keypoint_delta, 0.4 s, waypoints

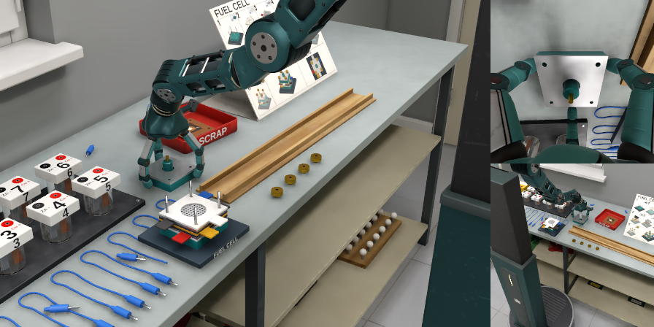R -166 723 1309, 0 100 0, 41 0 -91, 108, tips 0 -62 152, 54 31 153, -54 31 152. Base. Camera 744, 0 48 88, 100 0 0

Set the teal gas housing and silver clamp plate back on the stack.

R500500500511500477490500524t500510501i482489499m518490499 B500500500
